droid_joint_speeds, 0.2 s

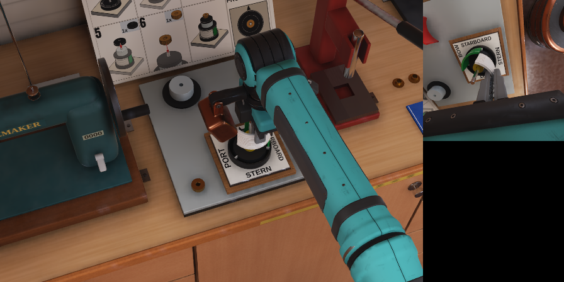R joints -11 4 89 0 88 -87, 683 124 150, 0 0 -100, -99 -15 0, 4. Camera -4 323 1222, 54 -8 -84, -17 -99 -1

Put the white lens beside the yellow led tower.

[0.00, 0.00, 0.06, 0.00, -0.06, 0.02, 1.00]
